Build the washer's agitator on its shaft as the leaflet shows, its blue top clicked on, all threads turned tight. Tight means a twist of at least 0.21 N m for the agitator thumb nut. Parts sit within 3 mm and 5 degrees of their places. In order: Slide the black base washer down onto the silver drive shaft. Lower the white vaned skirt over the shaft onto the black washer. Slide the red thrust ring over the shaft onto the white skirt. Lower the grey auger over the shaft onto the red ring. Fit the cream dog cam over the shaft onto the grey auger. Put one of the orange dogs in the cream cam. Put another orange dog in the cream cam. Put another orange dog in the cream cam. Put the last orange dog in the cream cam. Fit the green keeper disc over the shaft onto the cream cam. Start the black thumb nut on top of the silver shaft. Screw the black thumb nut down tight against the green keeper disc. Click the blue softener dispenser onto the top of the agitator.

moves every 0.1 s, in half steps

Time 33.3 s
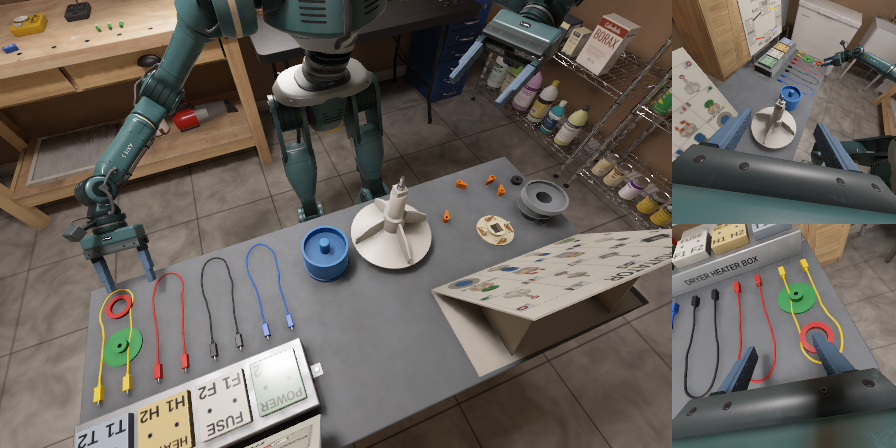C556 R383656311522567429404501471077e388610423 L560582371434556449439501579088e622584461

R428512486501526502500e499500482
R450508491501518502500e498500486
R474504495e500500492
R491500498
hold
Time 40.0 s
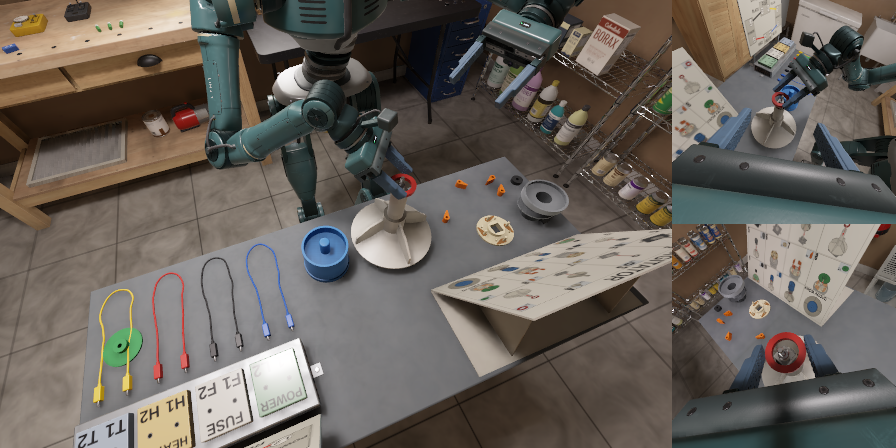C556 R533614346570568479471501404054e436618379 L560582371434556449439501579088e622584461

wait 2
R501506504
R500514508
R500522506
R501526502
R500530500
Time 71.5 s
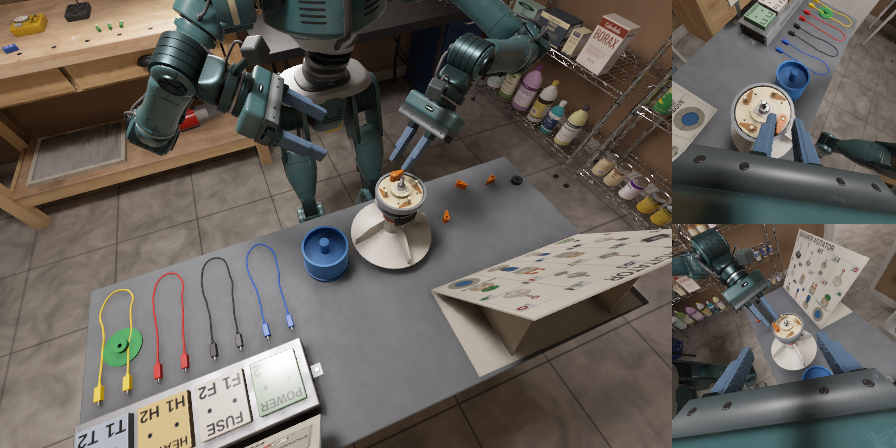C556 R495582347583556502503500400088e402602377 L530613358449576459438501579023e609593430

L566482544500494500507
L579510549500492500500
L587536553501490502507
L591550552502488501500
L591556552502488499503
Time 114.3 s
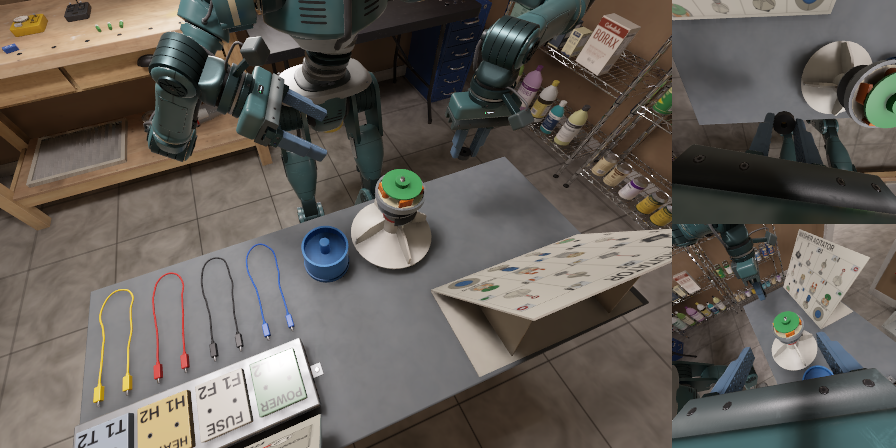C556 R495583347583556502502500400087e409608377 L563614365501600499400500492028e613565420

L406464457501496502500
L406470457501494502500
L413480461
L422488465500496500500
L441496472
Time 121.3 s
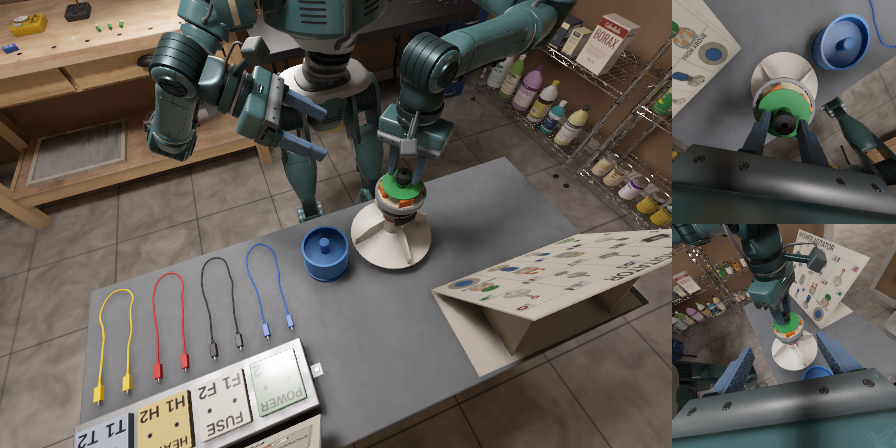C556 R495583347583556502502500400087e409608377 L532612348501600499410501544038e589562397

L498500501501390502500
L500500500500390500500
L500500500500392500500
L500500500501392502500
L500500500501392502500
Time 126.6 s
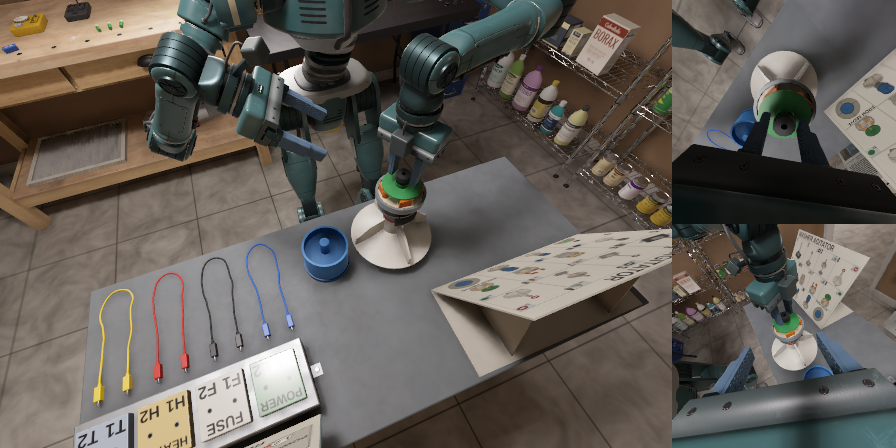C556 R495583347583556502502500400087e409608378 L532612348500600499574499433038e589558397

hold
L500500500
hold
hold
hold
L500500500500456500500
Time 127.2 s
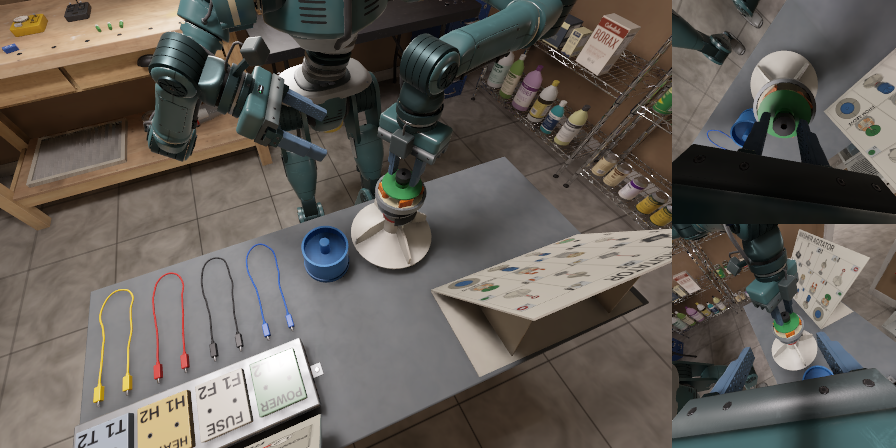C556 R495583347583556502502500400087e409608378 L532612348500600499574499433038e589558397

L500500500500412500500
L500500500500394500500
L500500500501392502500
L500500500501392502500
L500500500501390502500
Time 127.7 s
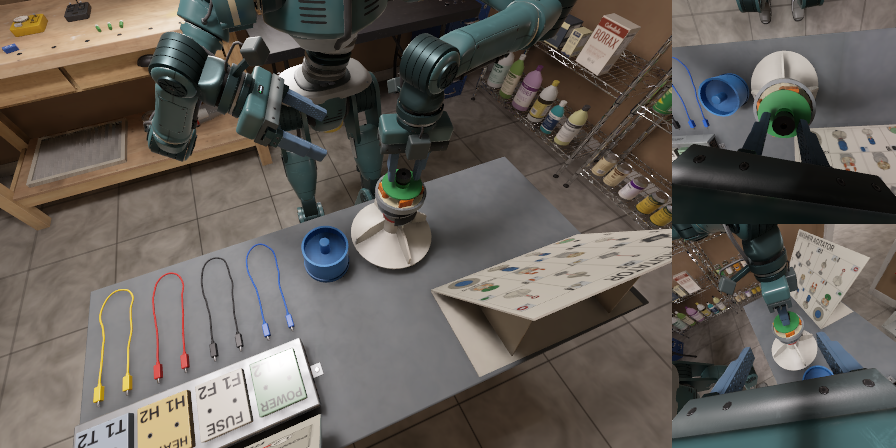C556 R495583347583556502502500400087e409608378 L532612348500600499599500515038e589559397

L500502500500390500500
L500502500500390500500
L500500500501392502500
L500498500501392502500
L502500499501390502500
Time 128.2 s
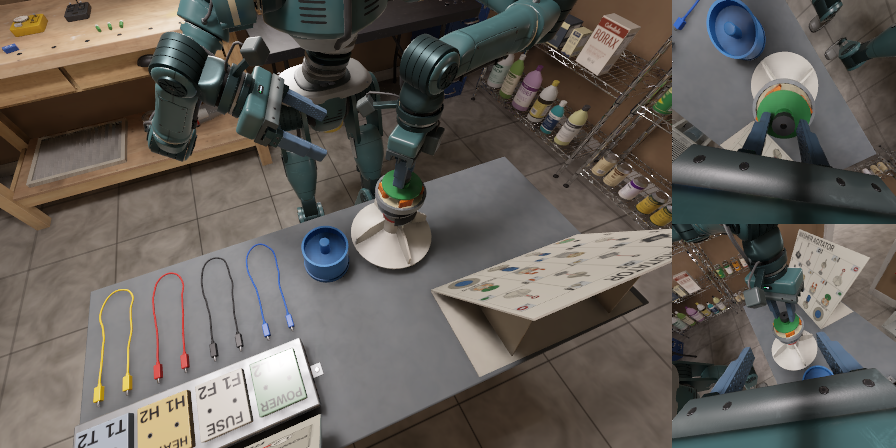C556 R495583347583556502502500400087e409608378 L532612348500600499543500590038e589560397

L500500500500390500500
L500500500500392500500
L501500502500392500500
L501500502501390502500
L500500500501390502500
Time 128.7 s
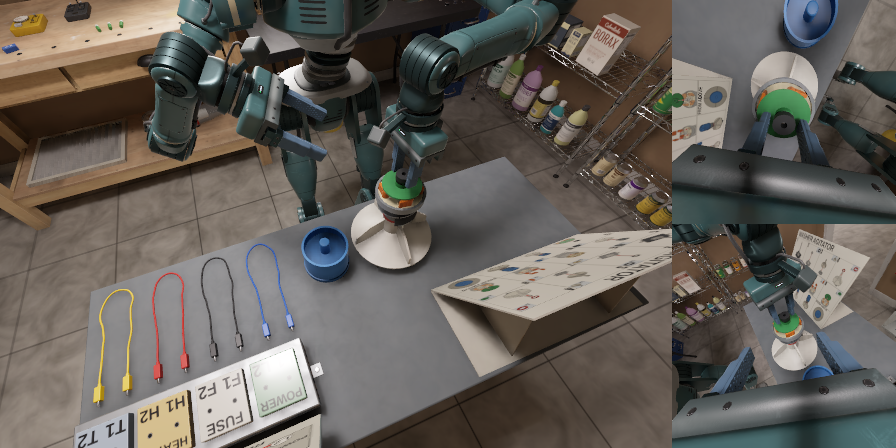C556 R495583347583556502502500400087e409608378 L532612348501600499448501586038e589561397

L500500500501390502500
L498500501500392500500
L500500500500392500500
L500500500500390500500
L500500500501390502500
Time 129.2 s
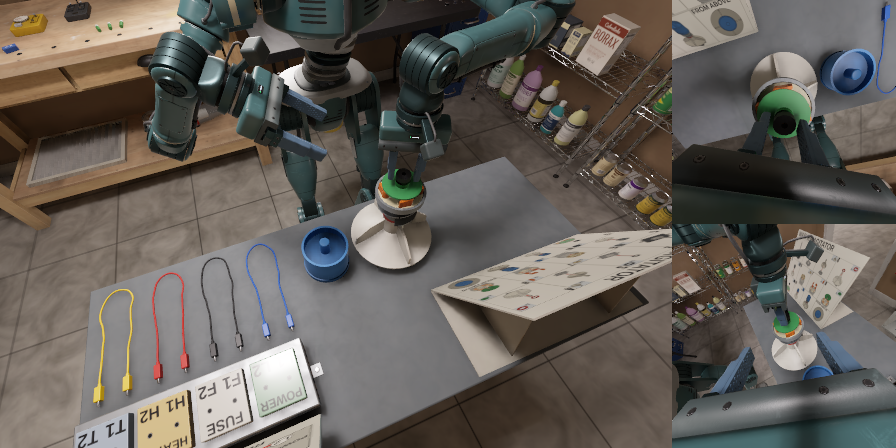C556 R495583347583556502502500400087e409608378 L532612348501600499400501505038e589562397

L500500500501392502500
L500500500500390500500
L500500500500390500500e496514499
L498500501501390502500
L500502500501392502500
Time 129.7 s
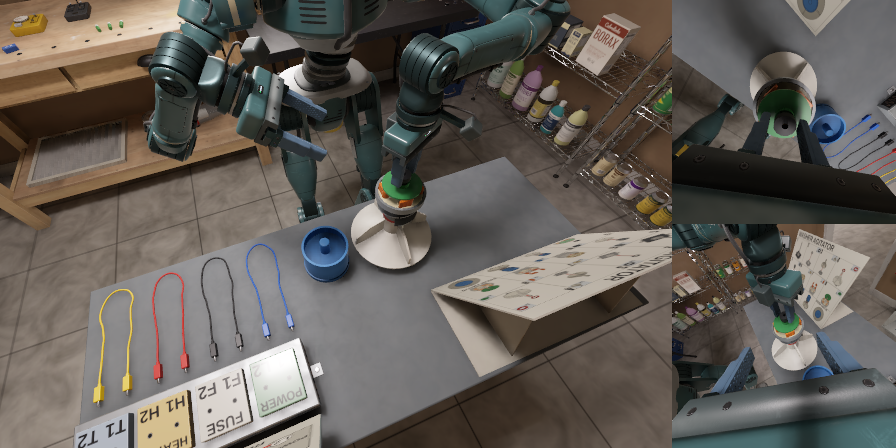C556 R495583347583556502502500400087e409608378 L532612348501600499433500426038e588565397

L500500500501392502500
L500500500502398499500
L499500498502434499500
L499500498500474500500
hold
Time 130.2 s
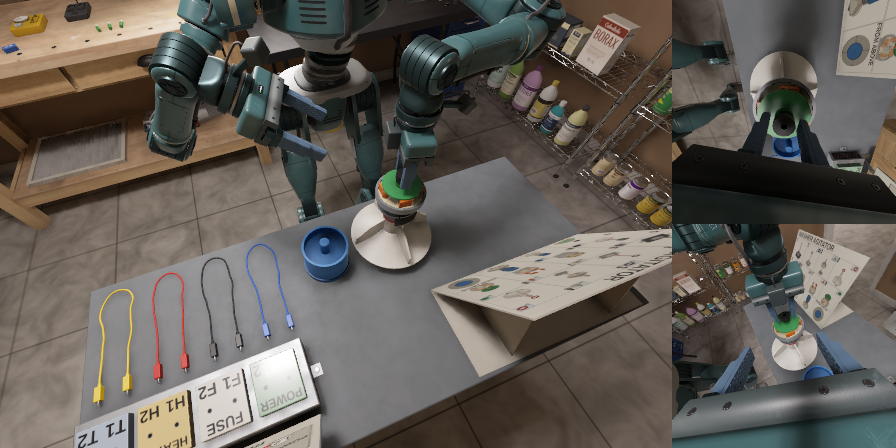C556 R495583347583556502502500400087e409608378 L532612348501600500505500400038e588567397

L501500502500500500485
L500500500
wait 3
L501500502500500500495
hold
hold
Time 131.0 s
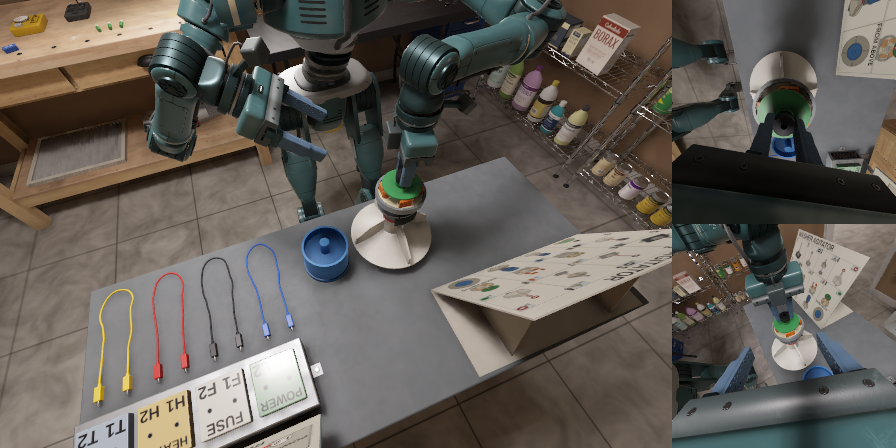C556 R495583347583556502502500400087e409608378 L532612348501600499505499400027e588567397

L501500502500544500500
L501500502500588500500
L501500502499608498500
L501500502499610498500
L501500502499612498500
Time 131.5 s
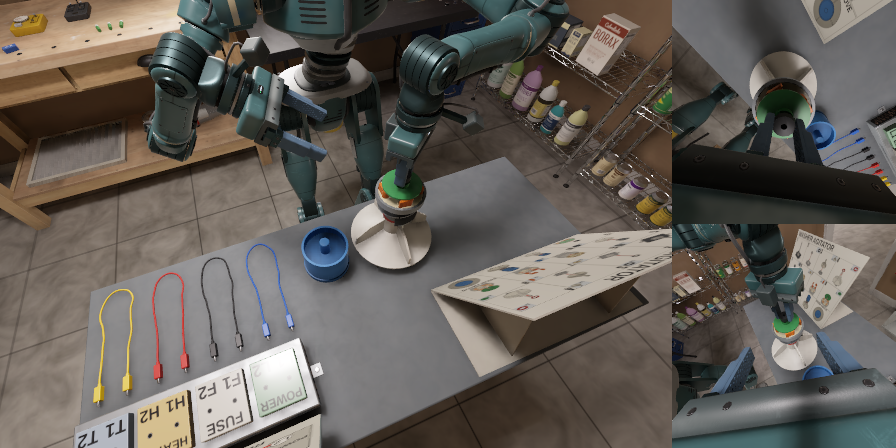C556 R495583347583556502502500400087e409608378 L532612348501600499449500414027e588565397

L501500502499612498500
L501500502499610498500
L501500502499610498500
L501500502499612498500
L501500502499610498500
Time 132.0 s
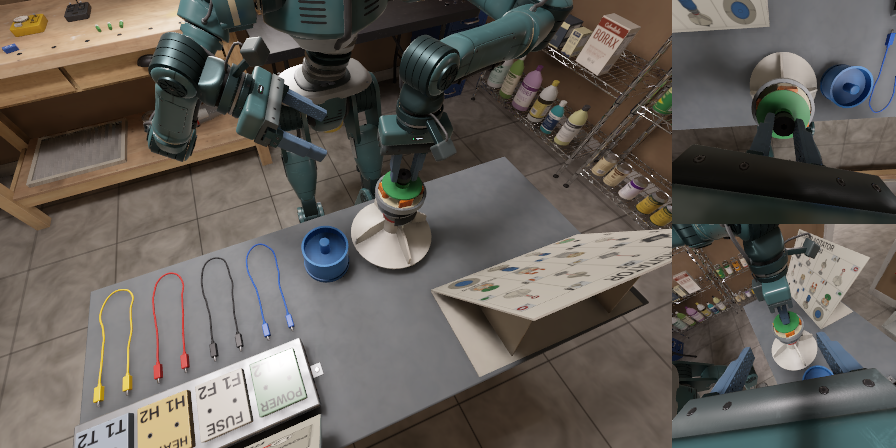C556 R495583347583556502502500400087e409608378 L532612348500600500400500494027e588563397

L501500504498612499500
L503500503498610499500
L502500501499610498500
L502500501499610498500
L502500501499612498500
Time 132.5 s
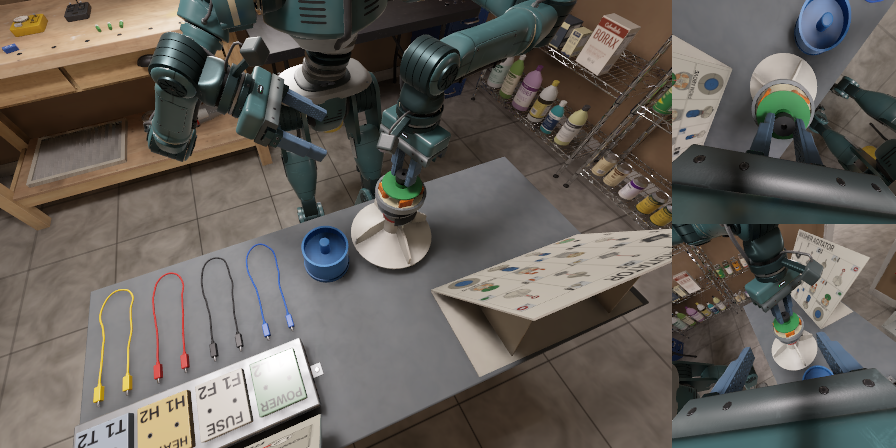C556 R495583347583556502502500400087e409608378 L531612348500600499448500586027e589562397

L502500501499610498500
L502500501498610499500
L502500501497610497500
L502500501497612497500
L502500501498612499500
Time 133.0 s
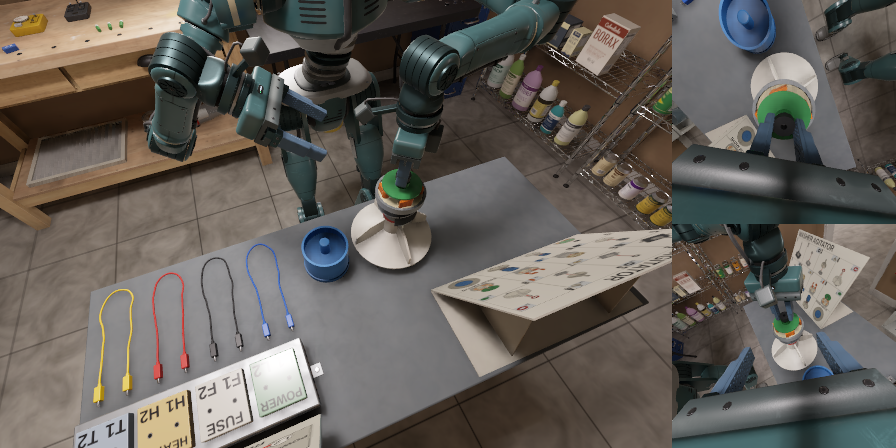C556 R495583347583556502502500400087e409608378 L532613348500600500542500591027e589560397

L502500499498610499500
L502500499498610499500
L502500499498612499500
L502500499499610498500
L502500499498608499500
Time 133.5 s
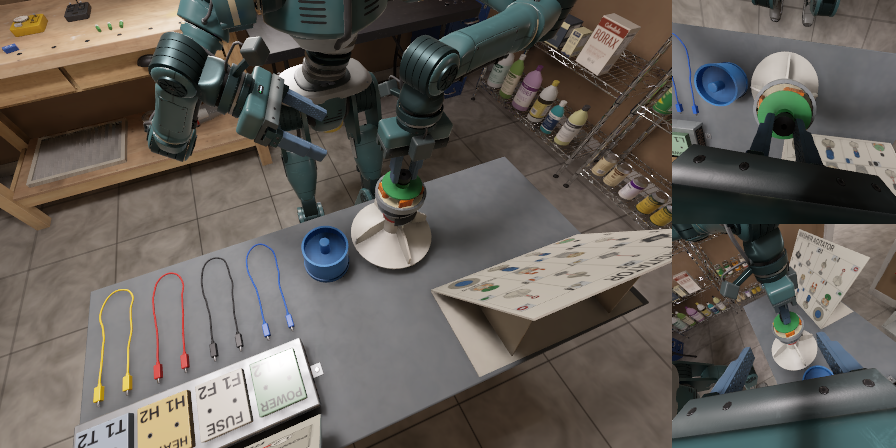C556 R495583347583556502502500400087e409608378 L532613348500600500599500514027e589559397

L502500499498608499500
L502500499498610499500
L500500500499602498500
L500500500499566498500
L500500500498526499511
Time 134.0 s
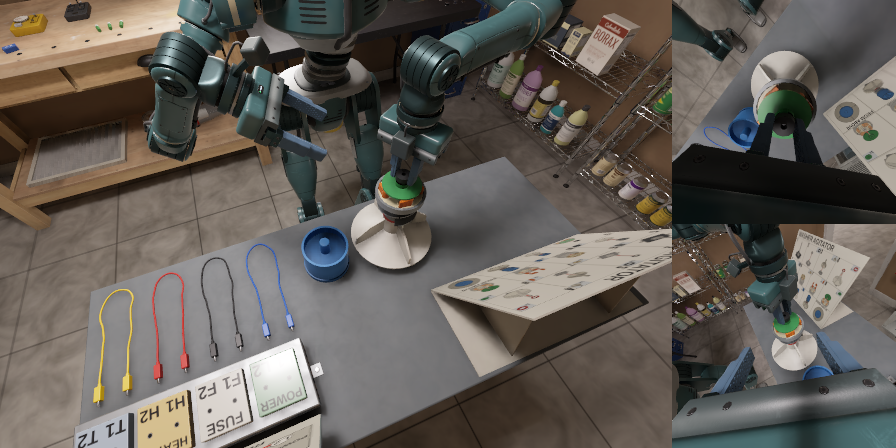C556 R495583347583556502502500400087e409608378 L532613348500600500576500435027e589558397

hold
L500500500499500498500
hold
hold
hold
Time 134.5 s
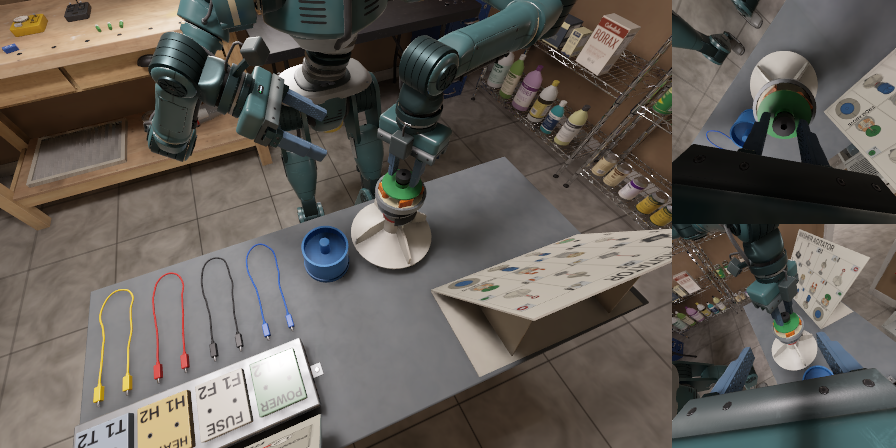C556 R495583347583556502502500400087e409608378 L532613348501600499574499433038e589558397

L500500500500456500500
L500500500501412502500
L500500500501392502500
L500500500501392502500
L500500500500392500500
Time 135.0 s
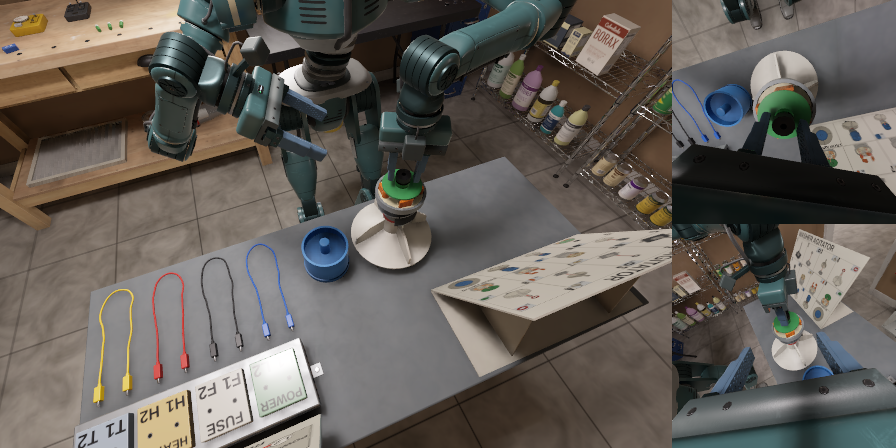C556 R495583347583556502502500400087e409608378 L532613348500600499599499486038e589559397

L500500500500392500500
L500500500501392502500
L501500502501390502500
L502500501501388502500
L500500500500390500500
